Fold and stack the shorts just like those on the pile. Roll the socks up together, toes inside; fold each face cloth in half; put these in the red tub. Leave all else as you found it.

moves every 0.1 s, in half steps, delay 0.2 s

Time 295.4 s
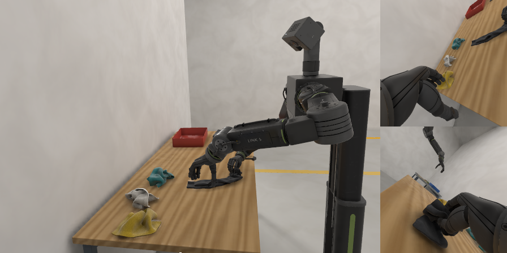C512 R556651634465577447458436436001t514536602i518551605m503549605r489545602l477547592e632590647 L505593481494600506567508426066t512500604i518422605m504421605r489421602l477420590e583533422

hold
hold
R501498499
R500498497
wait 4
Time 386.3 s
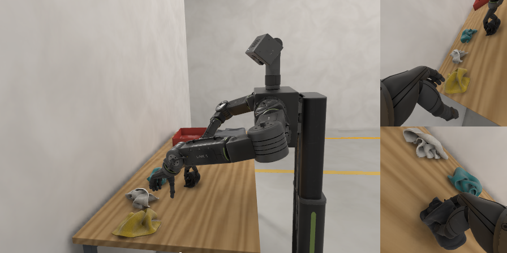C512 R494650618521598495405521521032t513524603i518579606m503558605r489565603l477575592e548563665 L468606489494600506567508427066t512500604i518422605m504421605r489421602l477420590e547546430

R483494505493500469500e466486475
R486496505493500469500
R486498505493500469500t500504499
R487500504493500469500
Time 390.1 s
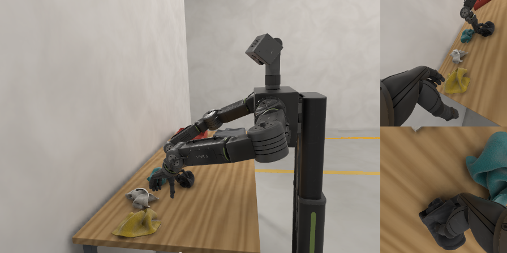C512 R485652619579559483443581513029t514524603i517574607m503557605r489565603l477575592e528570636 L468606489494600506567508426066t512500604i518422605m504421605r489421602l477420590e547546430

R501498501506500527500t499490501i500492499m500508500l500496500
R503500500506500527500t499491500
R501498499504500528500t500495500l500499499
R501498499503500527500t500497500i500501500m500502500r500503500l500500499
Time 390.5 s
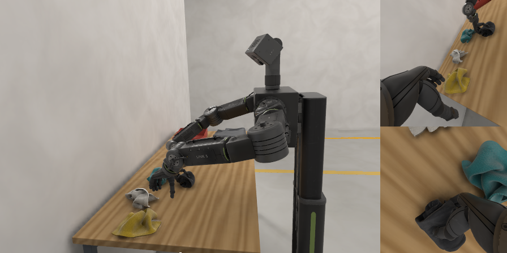C512 R484652620570570485432572515040t512514604i517566606m503565605r489565603l477570592e531566644 L468606489494600506567508426066t512500604i518422605m504421605r489421602l477420590e547546430

R500498500503500524500
R497498503503500521500t500498500i500503500m500503500r500504500l500503500
R496498501503500519500t500497500i500503500m500503500r500503500l500503501
R496498504504502516500t500498500
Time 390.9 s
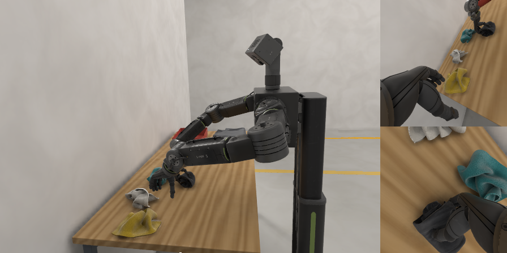C512 R483652620560579487423561516044t512511604i517567606m503568605r489568603l477570591e534564649 L468606489494600506567508427066t512500604i518422605m504421605r489421602l477420590e547546430

R496498501504500516500t500496500i500504500m500504500r500504500l501501501
R494498503502500517500t500498500i500502500m500502500r500502500l500502500e502488509
R494498503503500519500t501495500i500505500m500505500r500505500l500504499
R494498503503500519500t501498500i500502500m500502500r500502500l500502499
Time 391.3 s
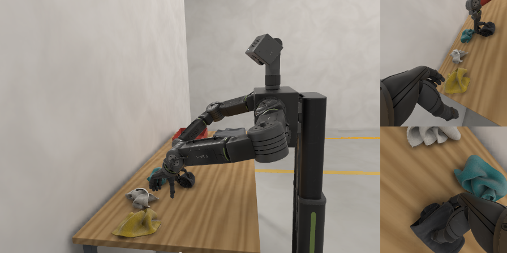C512 R482652620553584489418554518052t512507604i517571606m503572605r489572603l477573592e535562652 L468606489494600506567508427066t512500604i518422605m504421605r489421602l477420590e547546430

R496500504505500517500t500495500i500505500m500505500r500505500l500505498
R494498503504500516500t500498500i500502500m500502500r500502500l500503499
R496498501502500514500t500495500i500505500m500505500r500505500l499506498
R496498501502500511500t500498500i500502500m500502500r500502499l499504499
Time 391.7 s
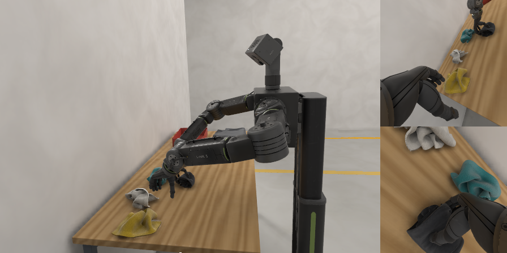C512 R480653620544589491413545519060t512503604i517576606m503576605r489576603l477576591e535560653 L468606489494600506567508427066t512500604i518422605m504421605r489421602l477420590e547546430

R496498501501500510500t500495500i500505500m500505500r500505499l500505498
R494498503501500507500t500497500i500503500m500503500r500503500l500502499
R494496503501500507500t500495500i500505500m501506500r500506500l500504498
R494496503501500507500t500498500i500502500m501503500r500503500l500502499
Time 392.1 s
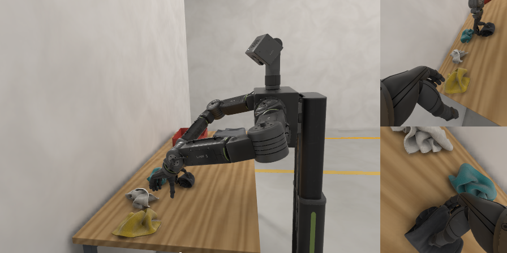C512 R479652620539592492411540519069t512498604i517580606m503580605r489581602l477581589e536560654 L468606489494600506567508427066t512500604i518422605m504421605r489421602l477420590e547546430

R496496504502500509500t500495500i500505500m500505500r500505500l500504498
R496498504502500509500t500497500i500503500m500503500r500502500
R496498504501500507500t500495499i500505499m500505500r500505500l500504498
R494498503501500507500
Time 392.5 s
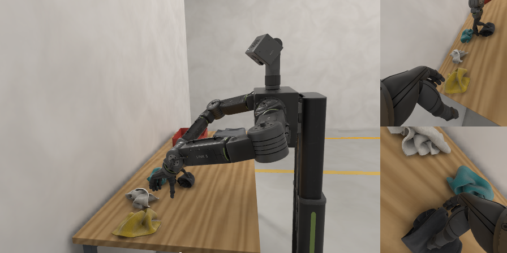C512 R478652621536593493409536520080t512493604i518586605m503585605r489586602l477584588e536560654 L468606489494600506567508427066t512500604i518422605m504421605r489421602l477420590e547546430

hold
hold
R501498501500500503500
hold
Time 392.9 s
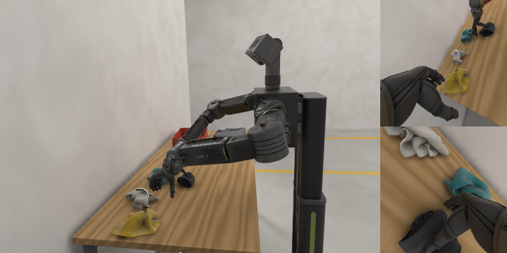C512 R477652621533594493408534520081t512490603i518588605m504588605r489589602l477587586e536560654 L468606489494600506567508427066t512500604i518422605m504421605r489421602l477420590e547546430

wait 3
R503500500
hold
R503498500
R503494500
R503486500500500503500
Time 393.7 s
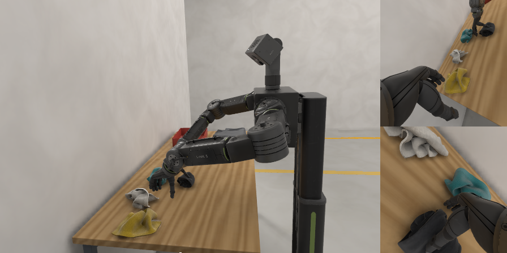C512 R477652621532594493408533520081t512490603i518588605m504588605r489589602l477587586e537560655 L468606489494600506567508427066t512500604i518422605m504421605r489421602l477420590e547546430

R503478500501500507500
R503472500502500509500
R503464500502502511500
R504460502502502511500
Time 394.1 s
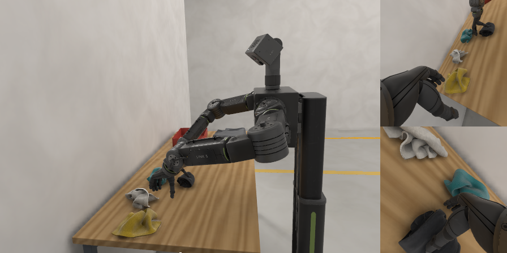C512 R477650621530595493407531520081t512490603i518588605m504588605r489589602l477587586e537558656 L468606489494600506567508427066t512500604i518422605m504421605r489421602l477420590e547546430

R504456502502500514500e512474519
R507456502504500516500i500499500r501498500l500499501
R508454503503500519500t501505501i500497501m500499500r501499500
R511454503503500519500t501502501i500499501r500499500
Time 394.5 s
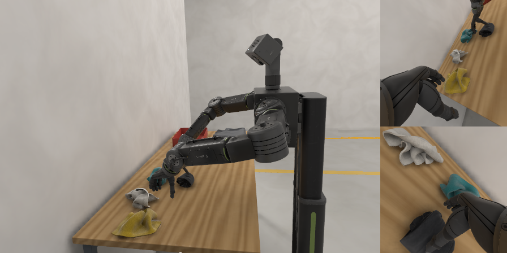C512 R477644621524597495405525521081t512490603i518588605m504588605r489589602l477587586e540555659 L468606489494600506567508427066t512500604i518422605m504421605r489421602l477420590e547546430

R514454506503500519500m500498500r500499500
R514456509503500519500t500499500
R517458509503500519500
R518460511503500519500t500501500i500501500m500499500
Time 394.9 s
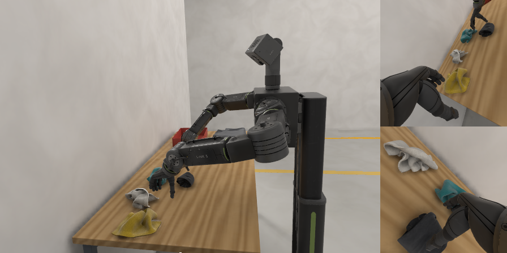C512 R478637622514599497403514521081t513492604i517585605m504587605r490587602l477586587e544552663 L468606489494600506567508427066t512500604i518422605m504421605r489421602l477420590e547546430

R518464511504500516500
R516468512504500513500r500499500
R514476509502500511500l500499500
R511482509e511488509
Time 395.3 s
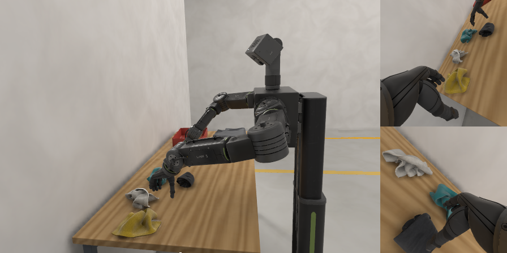C512 R480631623505600499402505522080t513493604i517586605m504586605r490587602l477586587e549551668 L468606489494600506567508427066t512500604i518422605m504421605r489421602l477420590e547546430

Re503490503
Rl500499501
hold
R503498500
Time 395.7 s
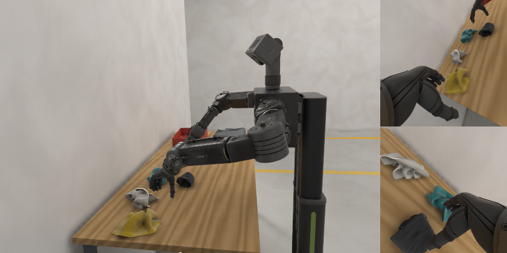C512 R481628624500600500402501522080t513493604i517586605m504586605r490586602l477585587e550549669 L468606489494600506567508426066t512500604i518422605m504421605r489421602l477420590e547546430

Rl500501500
hold
R503498503i500499500m500499500l500501500
R498498510500500503500
R496496520t500502500i500498500m500498500r500498500l500499500
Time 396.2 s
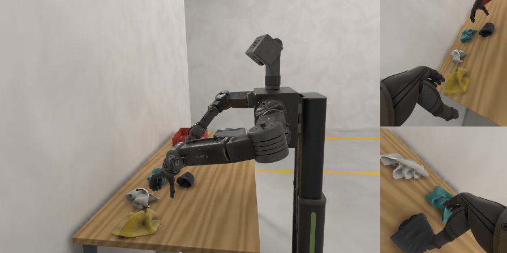C512 R481628624500600500402501522080t513493604i517586605m504586605r490586602l477584588e550549669 L468606489494600506567508427066t512500604i518422605m504421605r489421602l477420590e547546430

R492496532497500503500t500506501m500499500
R488496543496500504500t500502500i500501500r500499500l499500500
R485494555491500505500t500502500i500499500r500497500l500499501
R482494563493500507500t500505501i500497501m500498500r500495500l500496502
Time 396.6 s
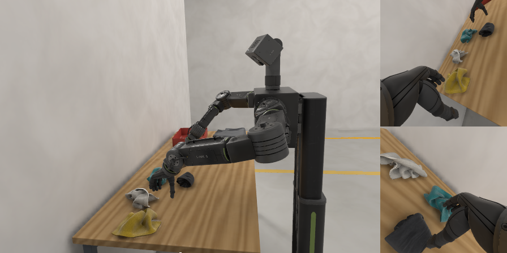C512 R479628628499600499402499522075t513497605i517584605m504584605r490584602l477583588e552549670 L468606489494600506567508427066t512500604i518422605m504421605r489421602l477420590e547546430

R479494568491500508500t500503500i500497500m500497500r500497500
R474494570491500508500t500505500i500496500m500495500r500495500l500498501
R473496568490500507500m500495500r500496500l500498501
R470496568488500508500t499503500i500494500m500495500r500495500l500495502
